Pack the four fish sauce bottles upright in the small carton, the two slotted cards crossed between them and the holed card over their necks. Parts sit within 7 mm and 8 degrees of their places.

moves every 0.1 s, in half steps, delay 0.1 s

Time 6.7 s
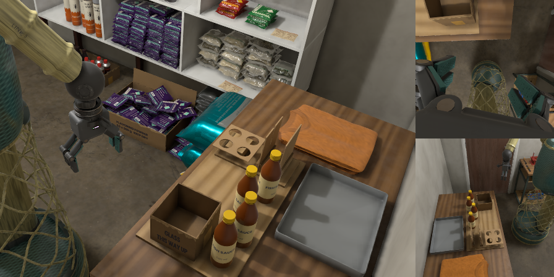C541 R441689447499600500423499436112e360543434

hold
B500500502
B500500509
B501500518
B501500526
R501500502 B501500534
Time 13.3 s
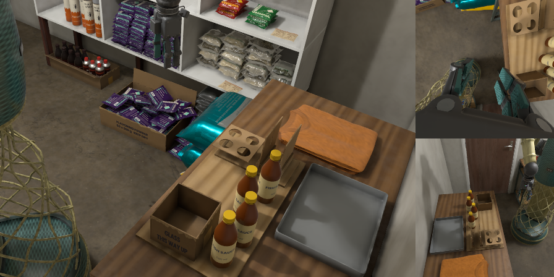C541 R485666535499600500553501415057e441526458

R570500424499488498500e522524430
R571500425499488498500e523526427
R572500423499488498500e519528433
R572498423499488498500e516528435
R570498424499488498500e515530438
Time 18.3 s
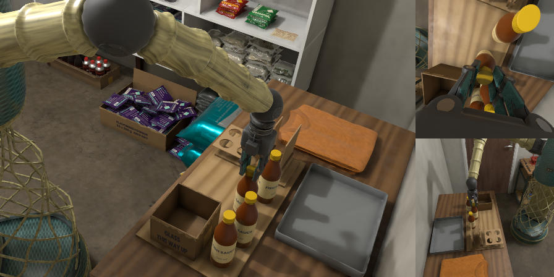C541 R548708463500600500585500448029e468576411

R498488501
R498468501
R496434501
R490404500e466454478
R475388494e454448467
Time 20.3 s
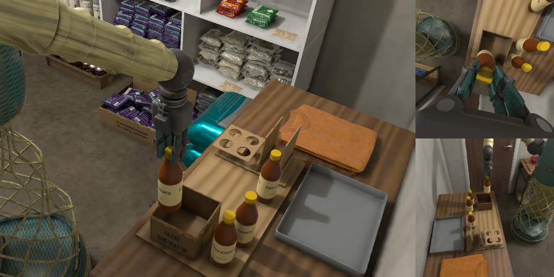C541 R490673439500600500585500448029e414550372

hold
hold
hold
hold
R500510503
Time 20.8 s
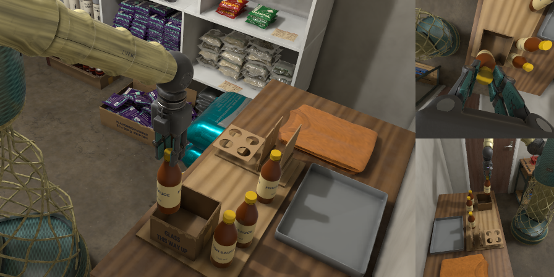C541 R489673439500600500585500448029e414550372

R501526504
R501534504e525514506
R502536503e525518503
R498548501e530520507
R496562501e539522511
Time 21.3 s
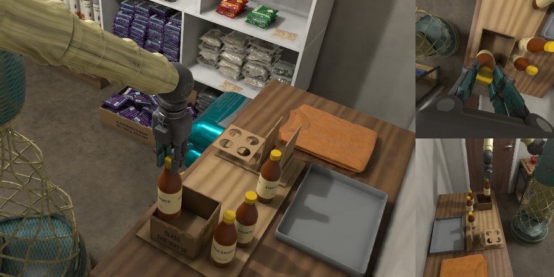C541 R490683439500600500585500448029e421554373

R496576501e548528514
R496580501e551532514
R496566501e543532513
R496546501
R496526501
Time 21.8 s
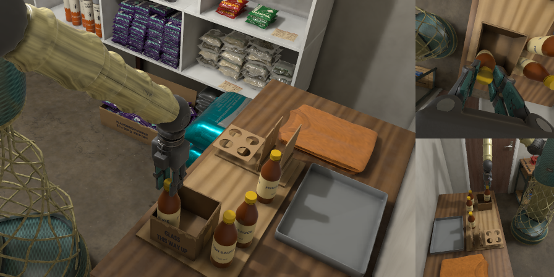C541 R490704439500600500585500448029e433561377

R497512502
R500502503
R498502501
hold
hold
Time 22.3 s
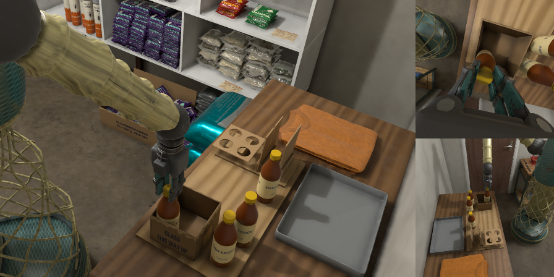C541 R489707439500600500585500448029e434562377

R500496500
hold
R500496503
hold
R498494501
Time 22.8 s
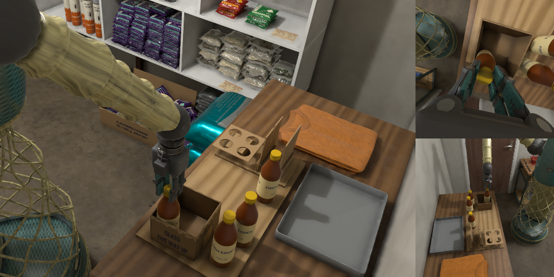C541 R490707439500600500585500448029e434562378

hold
hold
hold
hold
R500498503500500500529
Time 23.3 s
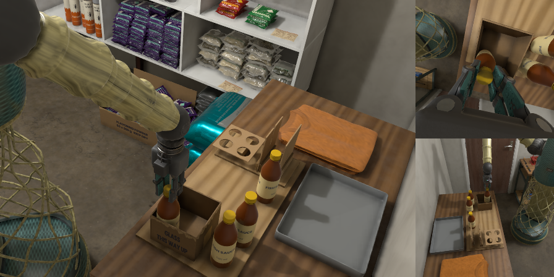C541 R490707439500600500585500448029e434562377

hold
R498498501
hold
R498492501
R498480501
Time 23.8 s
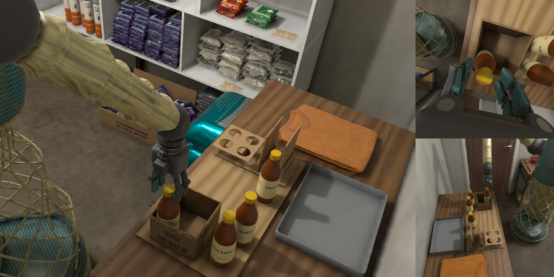C541 R490706439500600500585500448058e434561377

R504468499
R515464493
R536470485e489502489
R562480473498500501500e503518488
R580490464e514526492
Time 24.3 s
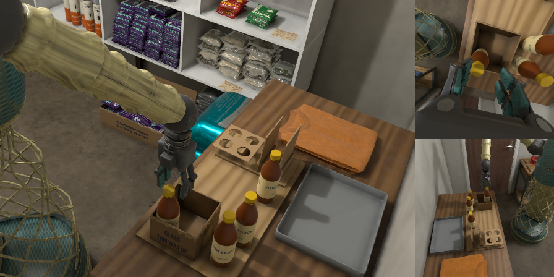C541 R498698436500600500586500448058e431561375

R588498460e523528497
R588500460e527530502
R588498460499500498500e529528505
R580498464e529526508
R570498469e523520507
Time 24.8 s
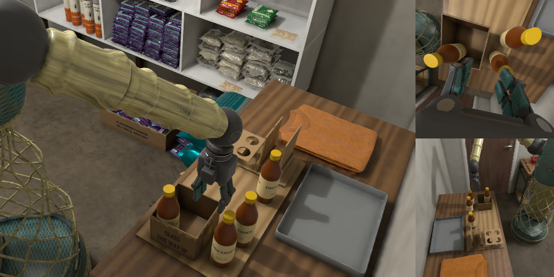C541 R522698424499600500586501448058e438569375

R550500480499500498500e519516508
R526500488e512508506
R510498497e504502502
R503496500e501500502
R500498500499500498500
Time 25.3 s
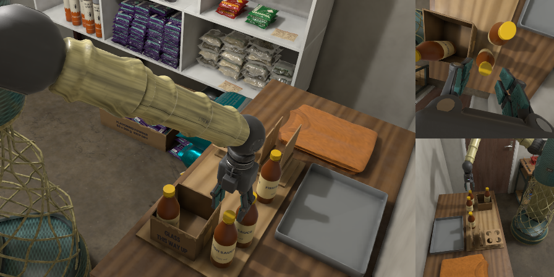C541 R529698421499600499586500448058e441572376

hold
hold
hold
R498512501
R500526503
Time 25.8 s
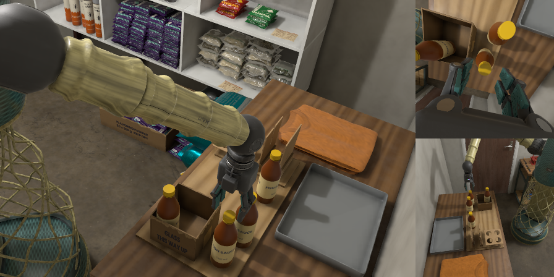C541 R529699421500600499586500448058e442572377

R501532502
R500534500
R500530500e508516497
R498522501
R498510501
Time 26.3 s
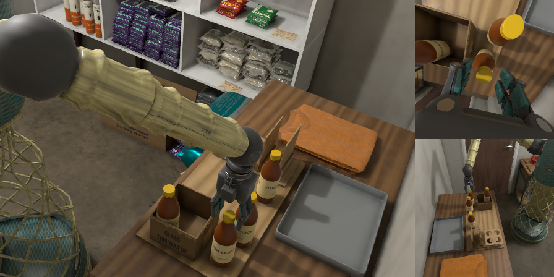C541 R529707420499600499586500448058e445576378

R498502501
hold
hold
hold
hold
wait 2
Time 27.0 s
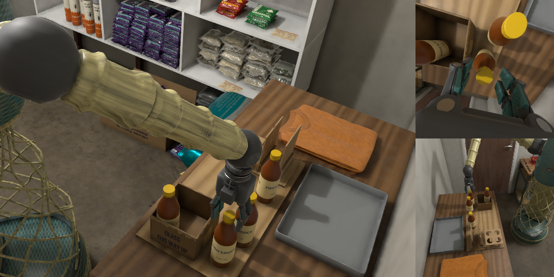C541 R529708420500600499586500448058e445576378

R500500500
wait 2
R498498501
R498498501502500499460
R498498501502500499460
R498498501499500498460
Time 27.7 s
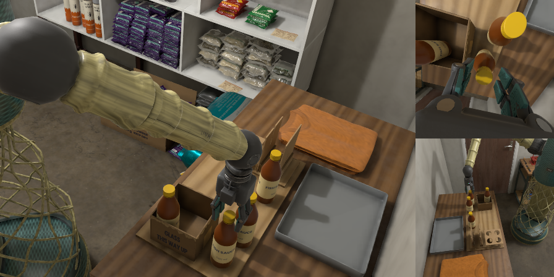C541 R529708420500600500586500448032e445576377

R500498503497500500467
hold
R500498500500500500500
R500490500
R498472501
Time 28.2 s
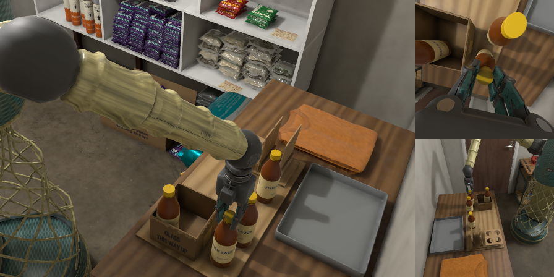C541 R529708420500600499586500448029e445576377

R500446503
R498420504e467470487
R495398506e461466485
R492392509e459464486
R483400511
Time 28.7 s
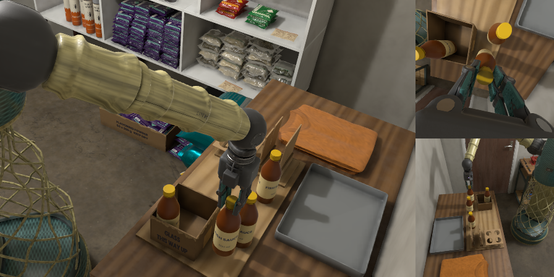C541 R529687421500600499586500448029e437568375

R467416516
R447436523
R429458529e451472482
R424474533
R430486531
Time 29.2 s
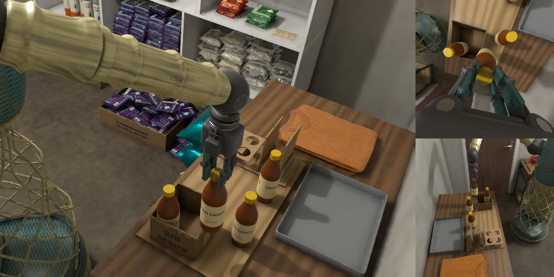C541 R514674427501600499586499448029e424559371

R450494523
R471496515
R486494505
R494494502
hold
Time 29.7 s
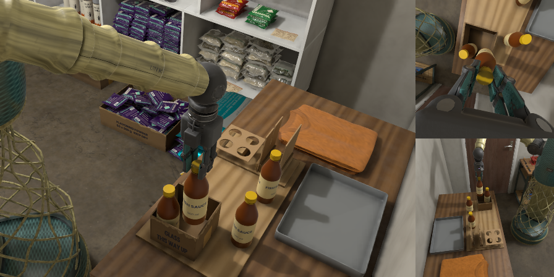C541 R506674430500600499586499448029e420556371

hold
hold
hold
R495510504e505510496
R492524503
R492532503498500501500
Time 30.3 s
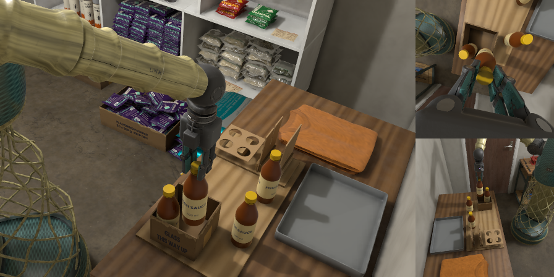C541 R506677430500600499586499448029e421558370

R495536504
R498548504498500501500e530518510
R501562504497500502500e540524512
R502576503e549528518
R502580503498500501500e549528521
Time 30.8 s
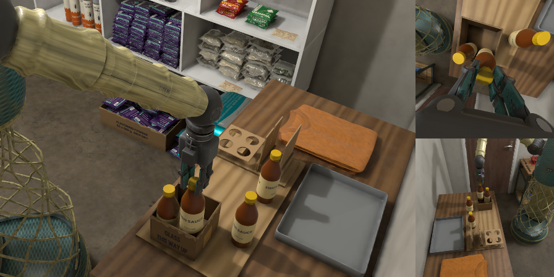C541 R506694430499600496586499448029e432563374

R500566503e538524516
R498544501e524520509
R497524502e515516503
R497512502
R498502501
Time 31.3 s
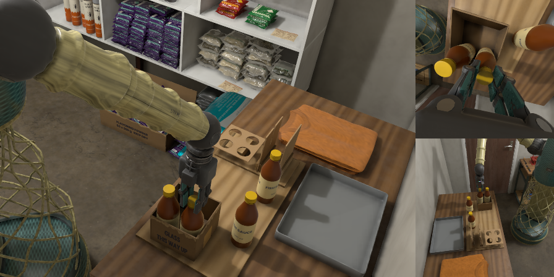C541 R506707431498600496586499448029e439568377

hold
hold
R498494501
hold
hold
hold
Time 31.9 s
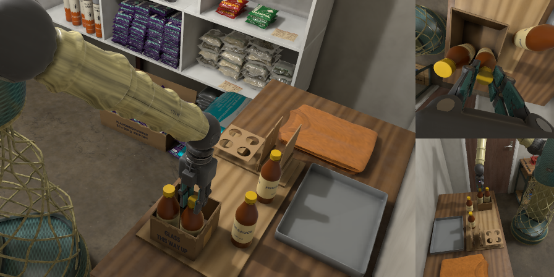C541 R506707431498600496586499448029e439567377

hold
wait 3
R498498501500500500528
hold
hold
hold
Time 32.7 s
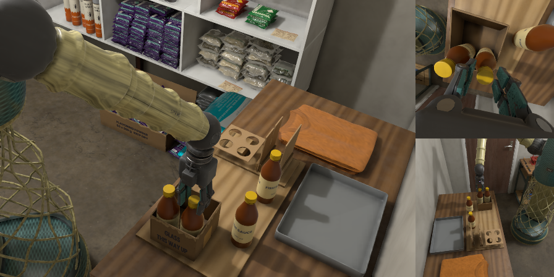C541 R506707431498600496586499448057e439567377

R498498501
R498486501
R501472502
R508464504
R522466506
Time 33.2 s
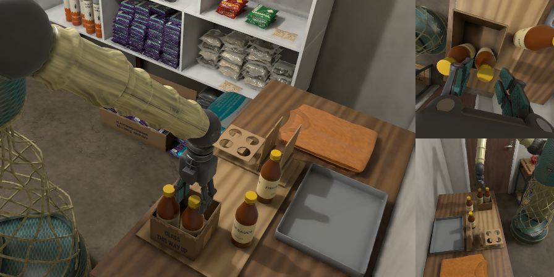C541 R507703431498600496586499448057e437565377

R547474512e514502512
R569484515e533514520
R583492517502500499500e542520528
R589496518503500498500e546522533
R589498520503500498500e548524536
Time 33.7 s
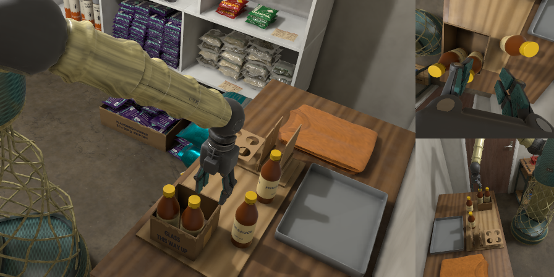C541 R524698434498600497585500448057e445569383

R585498518503500498500e547524535
R572500515e539522531
R558500513e529518525
R536500508500500497500e518512514
R516498505e508504507
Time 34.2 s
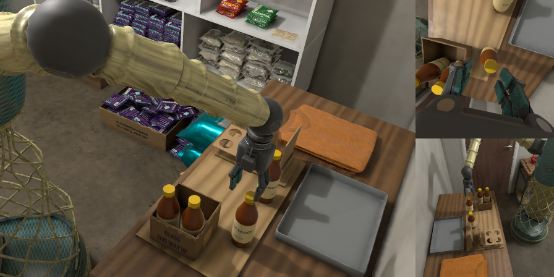C541 R543698438499600499586500448057e455574391

R505498504e501500502
hold
R500498500502500499500
hold
hold
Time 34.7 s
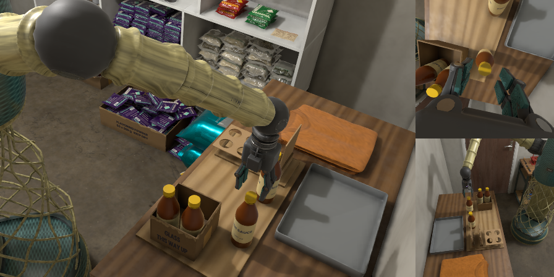C541 R545698438500600499585500448057e456575391

R500500503
R500512503
R498526501
R499534498
R500534500
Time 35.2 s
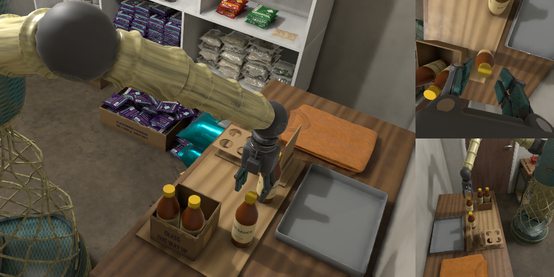C541 R545702438500600499586500448057e457577392

R500530500
R500522500
R498510501
hold
R498498501
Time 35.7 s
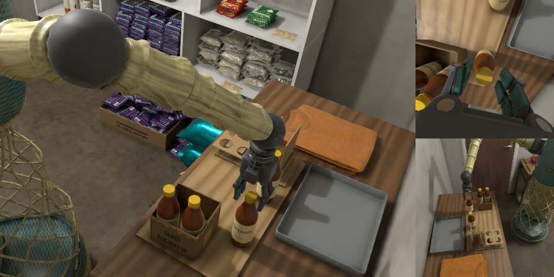C541 R545708438500600500586500448057e459579393

hold
R498500501500500500460
R500498500500500500460
R500498500500500500460
R498498501500500500468
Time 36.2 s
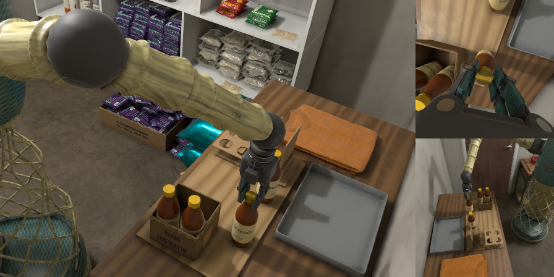C541 R545708438500600500586500448029e459579393

R498496501
R498478501
R498452501
R494420505e469468483
R484394509
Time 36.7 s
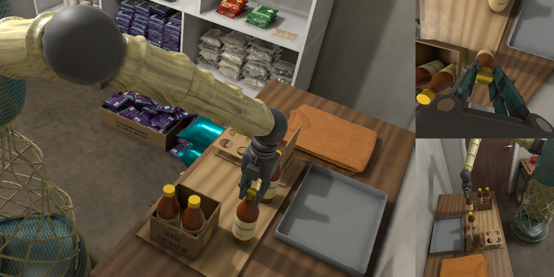C541 R545700437499600500585500448029e456575391

R468388514
R455394520
R436410529e445452474
R420426534e444456473
R407448536
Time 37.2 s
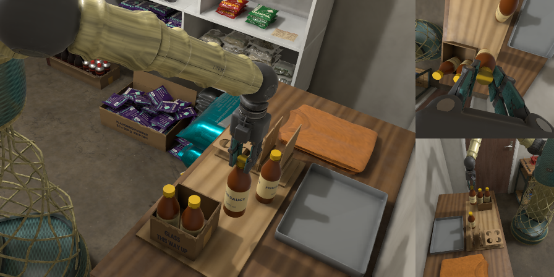C541 R531675443500600499586499448029e442561385

R402462540
R397478543e454470482
R398490541
R408500535
R428504527
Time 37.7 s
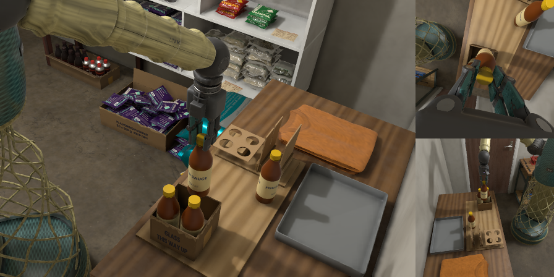C541 R505671453501600499585499448029e430552382

R456506518
R480506510
R495502504
R498498501
hold
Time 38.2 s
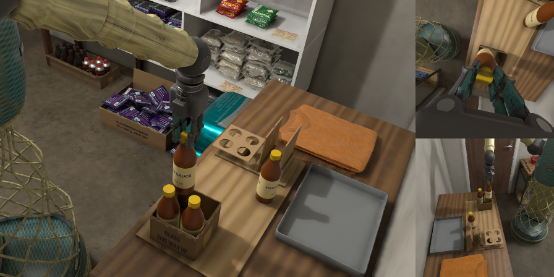C541 R499673455500600499585500448029e429551383

hold
hold
hold
R496506495e501510492
R496518491
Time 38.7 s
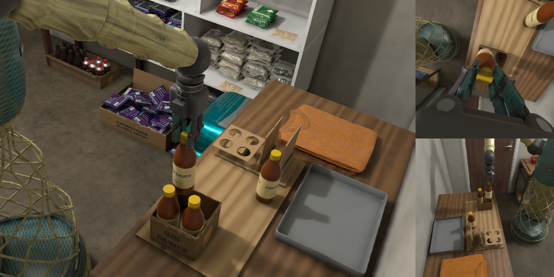C541 R499674455500600499586500448029e429551382

R497530492
R500536500
R500550507498500501500e534514522
R499564508497500502500e545522526
R499578508497500502500e553524533
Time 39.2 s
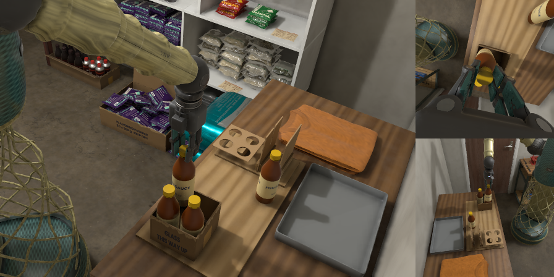C541 R499688455499600498585500448029e437555386

R499582508e555528536
R498568507500500500500e543528527
R498546504e528520517
R498526501e517516509
R497514500e510510503
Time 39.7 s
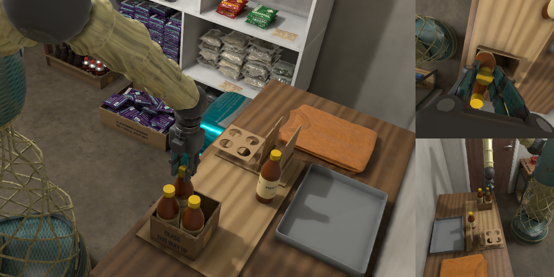C541 R499706456499600497586500448029e448561392

Re506506501
hold
R498500501
hold
R498494501
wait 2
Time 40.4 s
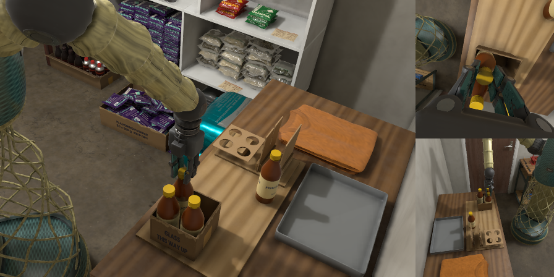C541 R499707456499600497586500448029e448562392

hold
R500500503499500498528
hold
R500498500500500500500
hold
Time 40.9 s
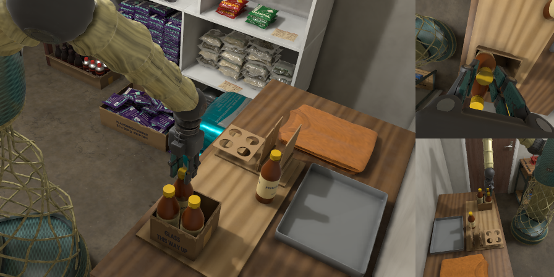C541 R499707456499600497586499448054e449561393

hold
R498486501
R500470503
R513460507
R531462514e498494501
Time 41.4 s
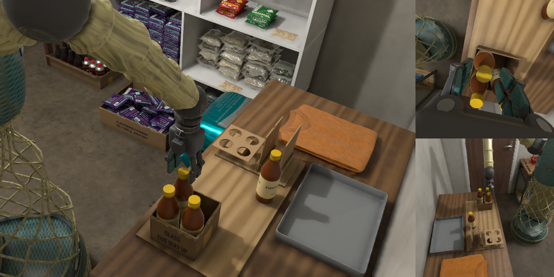C541 R499703456499600497586500448057e446559392

R558474523e518508517
R584488531e538518534
R598496539e548524544
R599498540502500499500e551528547
R598498539e549530548
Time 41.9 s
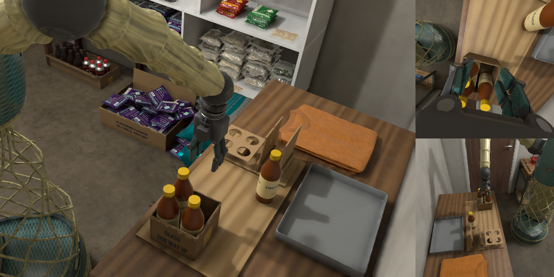C541 R520698464498600497586500448057e456564401

R599498537e549532551
R600500539e547536552
R602502541502500496500e546538553
R600500539e544540554
R599498537e544542557
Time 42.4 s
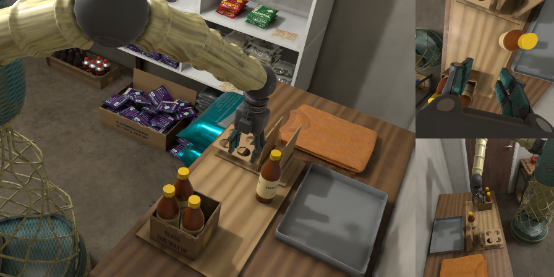C541 R548698474499600498586500448057e470575416

R587500534502500499500
R573500530
R549500521
R524500509
R508498504
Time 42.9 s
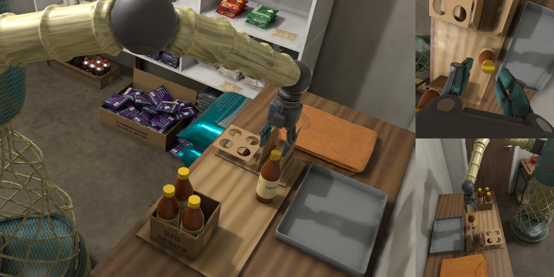C541 R567698481499600499586501448057e477583427

R503498500500500497500
R501498502
hold
hold
hold
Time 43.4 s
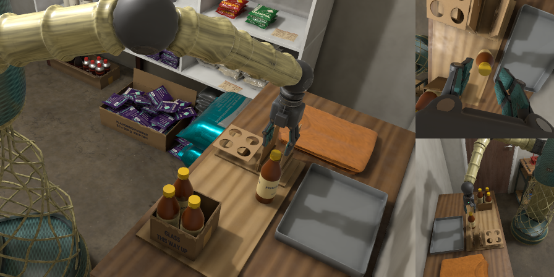C541 R568697482500600499586500448057e477583427

hold
R500514500
R500528500
R499536498
R499534498
R500528500e506520498
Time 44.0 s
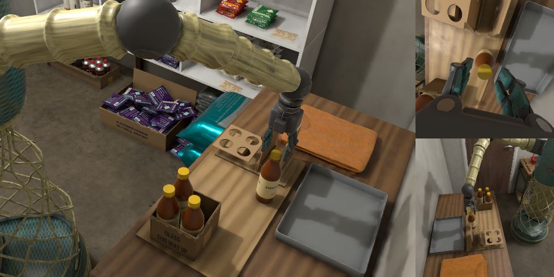C541 R568705481500600499586500448057e479586428

R498522501
R497512500
R498502501
hold
hold
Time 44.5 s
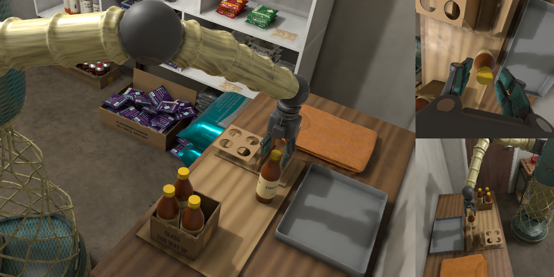C541 R568708481500600499586500448057e480589428

R498498501500500500460
R500500500500500500460
R500500500500500500460
R498498501500500500468
hold
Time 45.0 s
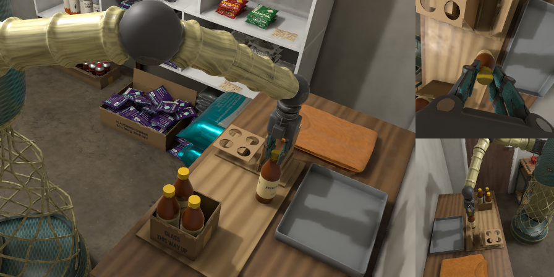C541 R568708481500600499586500448029e479588428

hold
R498488501
R498468501
R497438500
R490410497
R476394488e466442466
R460394478
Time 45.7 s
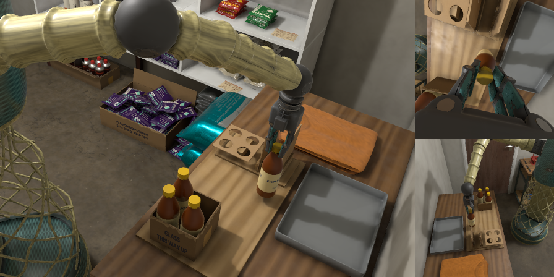C541 R567694480500600500586500448029e474579423

R448410464
R433428455
R421446450e440452425
R414460447500500500500e438464419
R412474444
